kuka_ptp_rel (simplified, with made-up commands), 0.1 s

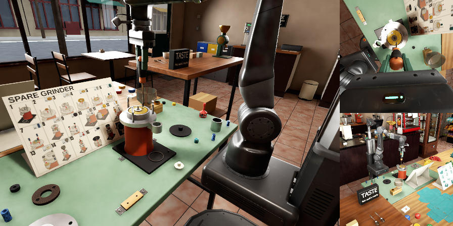R joints -25 17 78 0 86 -50, 476 127 372, 0 0 -100, 97 -25 0, 31. Torso joints 407. Base. Camera -53 606 515, 56 -71 -43, -77 -64 5

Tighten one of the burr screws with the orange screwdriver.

PTP_REL {A1 0.01, A2 -0.23, A3 0.26, A4 0.04, A5 -0.44, A6 -12.31}
GRIP(21.6)
